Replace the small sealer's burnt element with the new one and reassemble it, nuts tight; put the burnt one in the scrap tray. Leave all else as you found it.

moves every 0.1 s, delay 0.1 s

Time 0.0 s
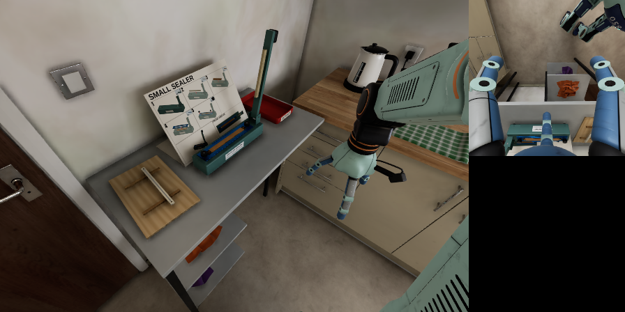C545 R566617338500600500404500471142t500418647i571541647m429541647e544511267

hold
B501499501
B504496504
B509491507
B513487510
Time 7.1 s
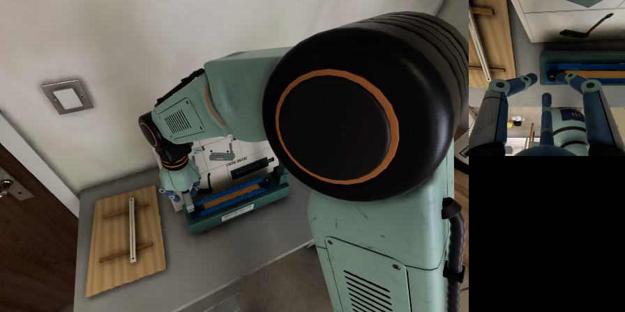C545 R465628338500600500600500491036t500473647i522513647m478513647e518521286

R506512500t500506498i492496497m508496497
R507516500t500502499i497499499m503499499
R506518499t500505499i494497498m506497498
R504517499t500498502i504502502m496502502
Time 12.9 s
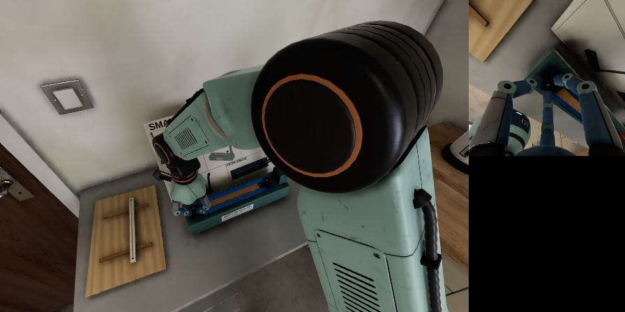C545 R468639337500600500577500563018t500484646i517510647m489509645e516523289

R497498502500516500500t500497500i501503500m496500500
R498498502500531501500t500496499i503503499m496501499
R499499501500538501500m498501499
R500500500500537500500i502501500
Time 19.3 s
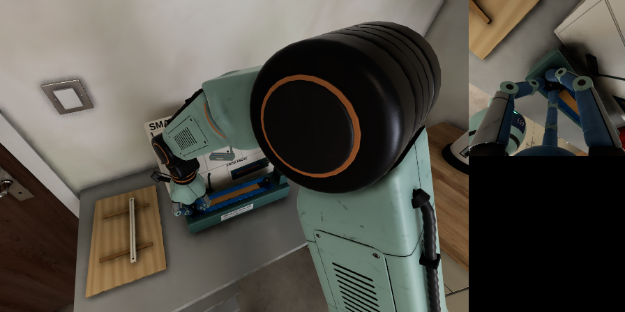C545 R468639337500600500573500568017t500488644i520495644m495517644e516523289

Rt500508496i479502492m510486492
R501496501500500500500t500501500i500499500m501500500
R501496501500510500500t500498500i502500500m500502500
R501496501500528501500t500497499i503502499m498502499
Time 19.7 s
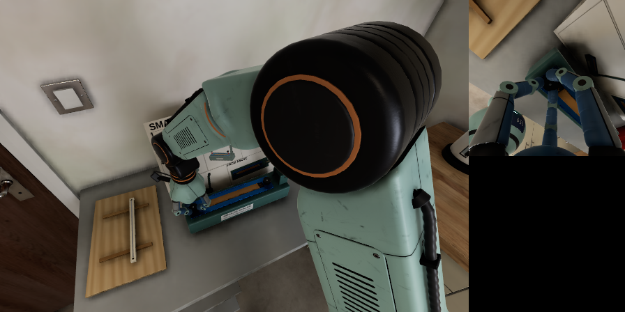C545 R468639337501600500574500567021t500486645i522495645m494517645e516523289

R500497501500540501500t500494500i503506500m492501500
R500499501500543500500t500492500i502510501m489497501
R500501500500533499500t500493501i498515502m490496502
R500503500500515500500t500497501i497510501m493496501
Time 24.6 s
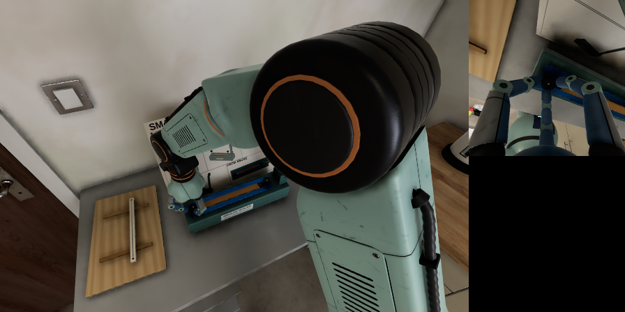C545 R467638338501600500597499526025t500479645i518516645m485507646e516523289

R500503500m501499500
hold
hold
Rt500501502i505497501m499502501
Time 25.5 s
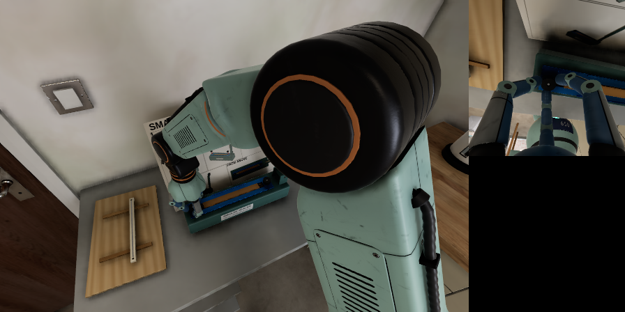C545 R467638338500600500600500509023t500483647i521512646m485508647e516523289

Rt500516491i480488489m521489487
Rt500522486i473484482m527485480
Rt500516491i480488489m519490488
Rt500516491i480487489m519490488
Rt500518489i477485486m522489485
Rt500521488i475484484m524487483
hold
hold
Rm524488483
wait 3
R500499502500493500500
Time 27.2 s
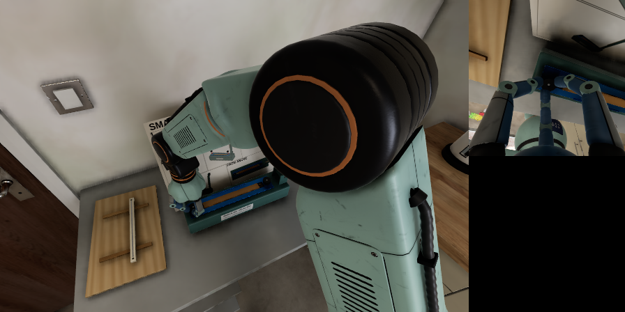C545 R467639338500600500597500526017t500485646i517513645m487504645e516523289

R500499501500482500500i478480484m526490483
R499499501500482500500
R499499501500484500500
R499499501501490500500
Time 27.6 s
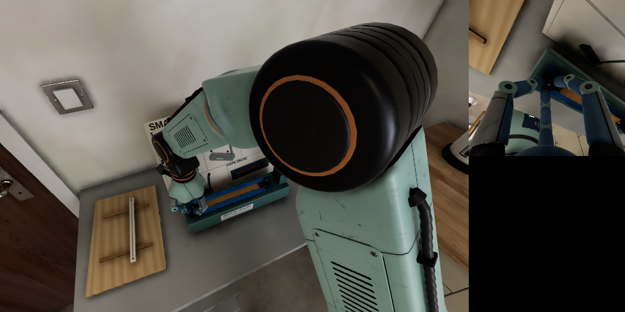C545 R467639338500600500587500550017t500485646i517512645m487504645e516523289

Ri479479483m527491482
hold
hold
R498499501500496500500
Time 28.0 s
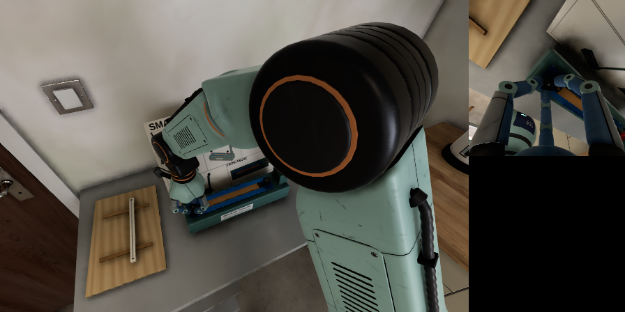C545 R468639338500600500582499557017t500485646i518511645m488505645e516523289

R498499501500492500500
R498499502500490501500
R498499501500491501500
R498499501
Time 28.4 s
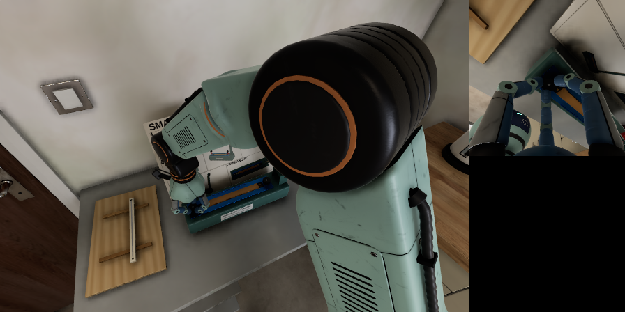C545 R468639338500600500576500564017t500485645i518511645m488505645e516523289

R498499501500498500500i478478483
hold
hold
R498498501t500510495i487489493m514494492
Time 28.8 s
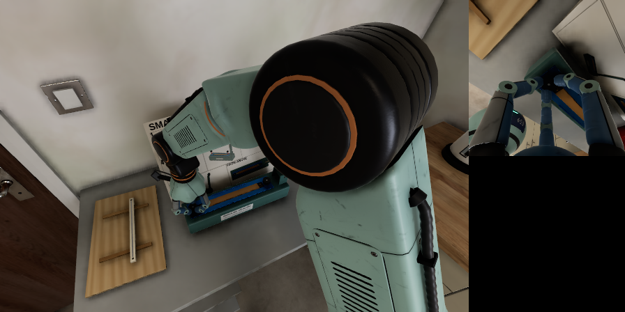C545 R468639338500600500573500568017t500485645i519511645m488506645e516523289

R498497501500503501500t500501500i499501500m500499500
R497497501501518501500t500498500i501502500m498501500
R498497501501534500500t500496500i503502500m497501500
R499498501500542500500
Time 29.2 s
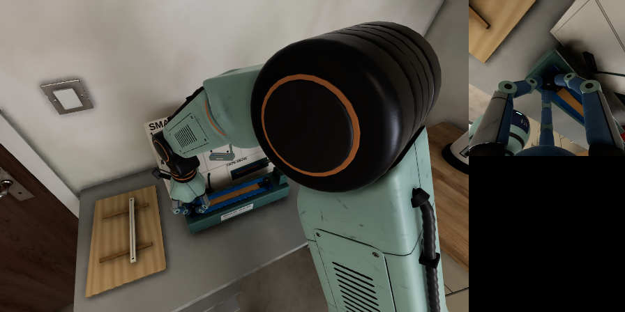C545 R468638338500600500581500559021t500483646i520512646m486508646e516523289

R499500501500541500500i501500500
R500502501500525500500i497498499m500500499
R500502500i496498499
R500502500500501500500
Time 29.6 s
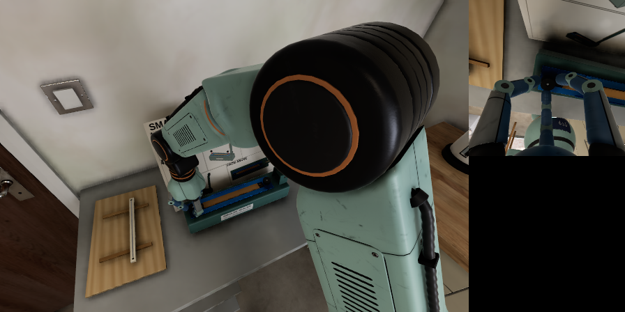C545 R467638338500600500600500510025t500480646i521512646m484508646e516523289

Ri498499500
hold
Rt500503501i499499502m502500502
Ri503501502
Rt500502500m503499501
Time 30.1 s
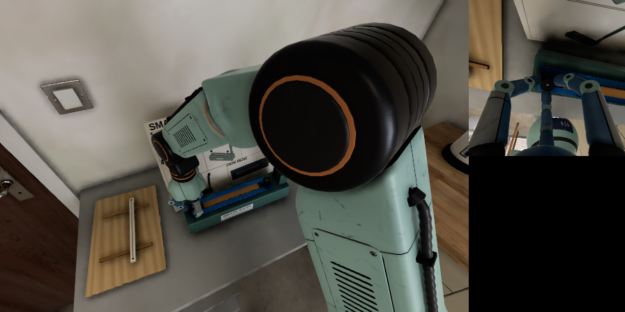C545 R467638338500600500600500509023t500480646i518511646m484508646e516523289

R500500500t500504498i495497498m505497497
Rt500513493i483490491m516491490
Rt500517492i478488488m520488487
Rt500516492i481489489m519489488
Ri482489490
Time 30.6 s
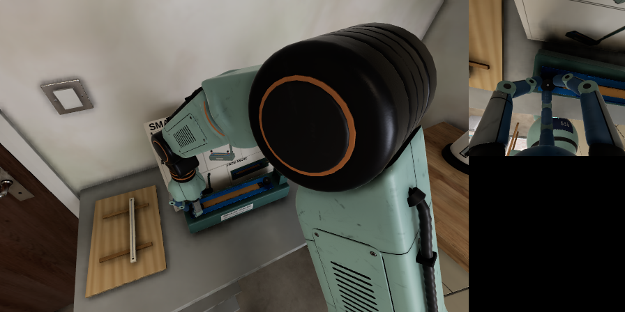C545 R467639338500600500600500509018t500483646i517510646m486507646e516523289

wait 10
R500500501
R500501501
Rt500516491i481488489m520488486
Rt500518490i479487487m522486484
Rt500520489i476485485m525485482
R500500500500499500500t500521488i475484483m526484480
R500500501500493500500
R499500502500486500500t500519490i478486486m523486484
R499500502500483500500t500516492i482488489m520489487
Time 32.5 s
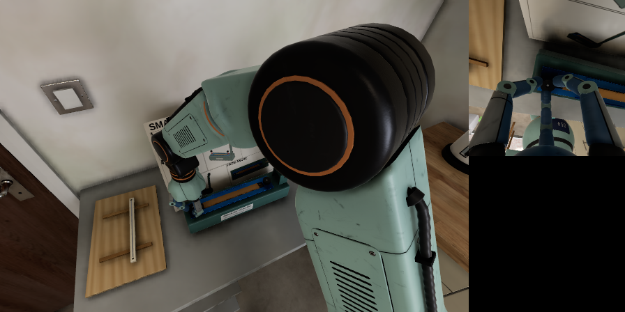C545 R467639338500600500599500516018t500484646i516511645m486506645e516523289

R499500501500483500500t500518490i480485487m523489484
R499500501500483500500t500520489i479482485m527488482
R499500501500483500500t500521488i479480484m528488480
R499500501500483500500m529489480
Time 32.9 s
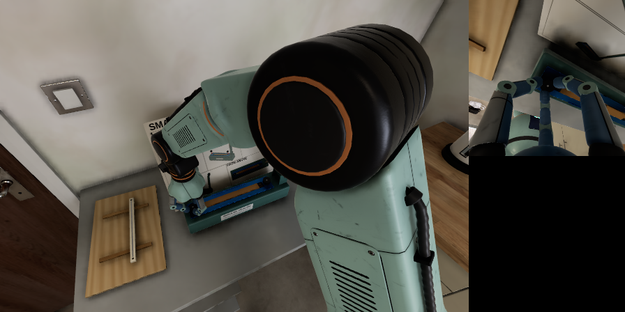C545 R467639338500600500591500541018t500484645i514512645m485504645e515524290

R499500501500483500500i479479484
R499500501500489500500t499521488
hold
hold
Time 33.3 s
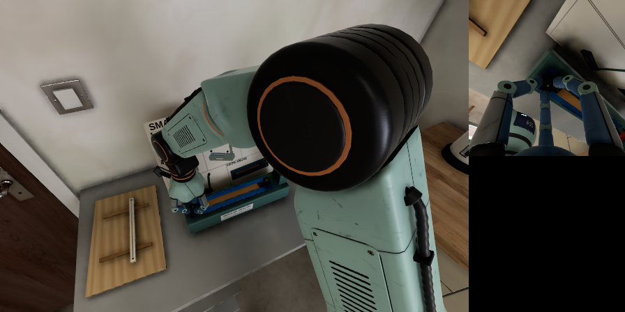C545 R467639338501600500582500557017t500484645i515512645m485505645e515524290

R499500501500496501500t499521488i480478484m529490480
R499500501500492501500
R499500501500491500500
R498500501500491500500
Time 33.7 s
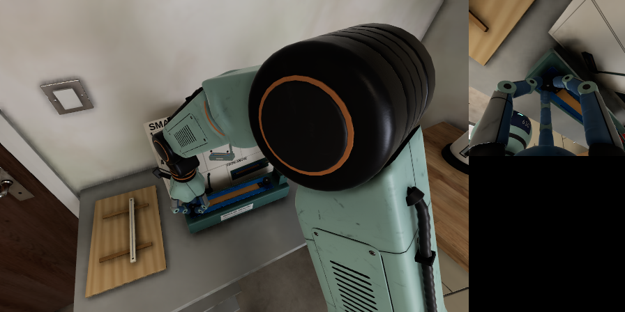C545 R467639338500600500578500563017t500484645i516511645m486505645e516523290

hold
R498500501501498500500
Rt499521488i480478483m529490480
hold
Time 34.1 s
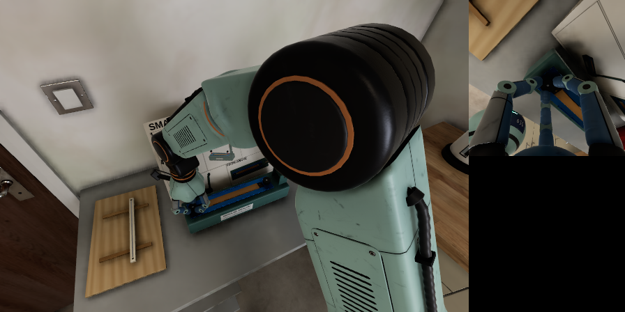C545 R467639338500600500573500568017t500484645i516511645m486505645e515523289

Rt499516492i482486489m522491487
R498499501t500506497i494494497m508497496
R498498501500503500500t500499500i500501500m499500500
R498498501500518500500t500497500i502501500m497501500
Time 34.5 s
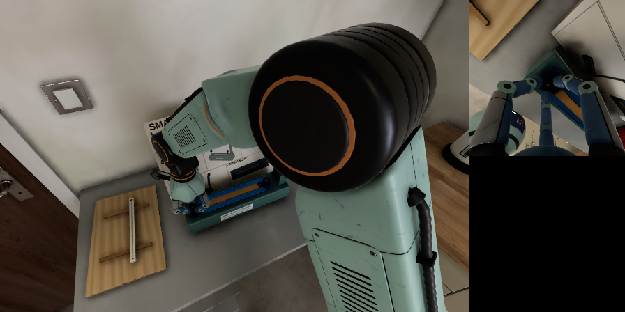C545 R467638338500600500574500568019t500483646i516511646m485506646e516523289

R499499501500534500500t500497500i503501500
R499499500500542501500m499500499
R499500500500541501500i500500499
R500501500500525500500i499500500
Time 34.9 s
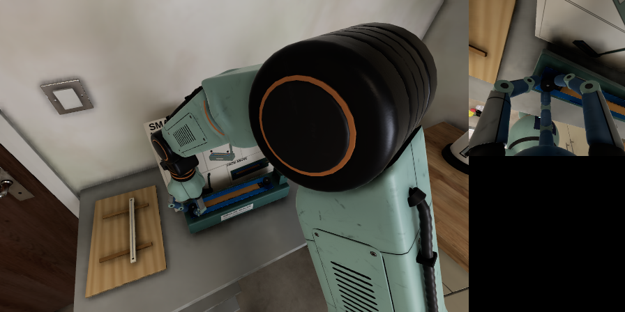C545 R467638338500600500597500523026t500480646i519512646m482508646e516523289

R500503500
R500502500500501500500
hold
hold
Rt500503501i498497501m503501501
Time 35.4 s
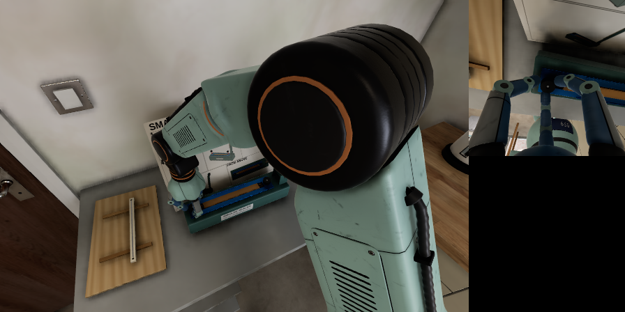C545 R467639338500600500600500509025t500480646i518512646m482508645e516523289

hold
Rt500504501i497497501m504500501
Rt500505500i501499500m499502500
Rt500505498i494496497m506498497
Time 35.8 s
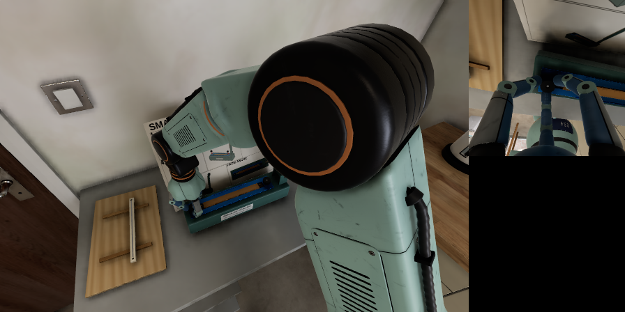C545 R467639338500600500600500509022t500483647i517511648m483509647e516523289

Rt500513493i482489490m517491490
Rt500520488i474484482m526486483
Rt500515491i479487487m521489488
Rt500515492
Rt500516492i479487487m521489488
Rt500516491m522489487
Rt500517491i478486486
Rm523488486
Ri477486485
Rt500518490m524488485
Ri476485484
Rt500519489i475485483m525487484
hold
Rt500520489
Ri474484482m526487483
Rt500520488m527486482
R500499500500499500500t500521488i473483481
R500499500500493500500m528486481
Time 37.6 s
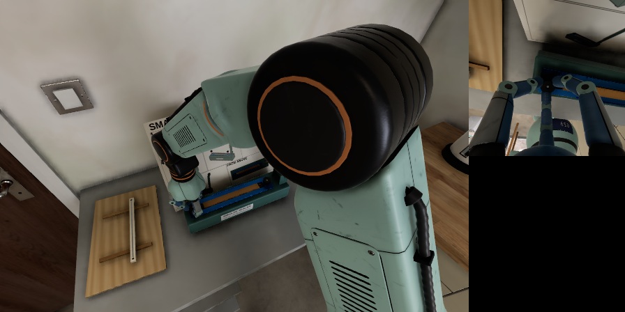C545 R467639338500600500600500509018t500485646i515510646m485508646e516524289

R500500500500486500500
R500500500500483500500
R500499500500483500500
R500499500500483500500
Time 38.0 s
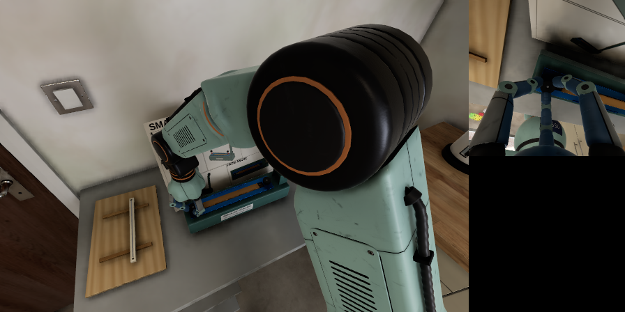C545 R467639338500600500597500526018t500485646i515510646m484507645e515524290

R500500500500483500500
R500499500500483500500
R500499500500484500500
R500500500500490500500
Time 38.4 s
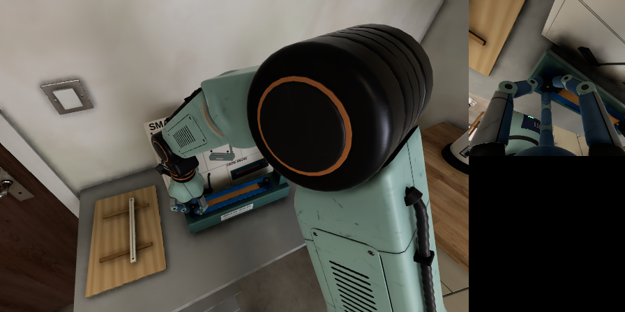C545 R467639338500600500587500550018t500485646i515510646m484507646e516524289

hold
hold
R500498500t500516491i479486486m522490487
Rt500501500i499497499m502501500
R500498500500499500500t500506498i492494496m508497497
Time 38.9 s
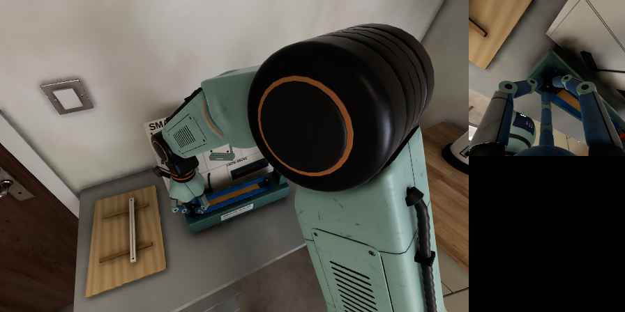C545 R467639338500600500582500557018t500484646i515510646m484508646e516523289

R500497500500498500500t500511495i485490492m515493492
Rt500514493i482488490m518491490
hold
hold
R500498500500479500500
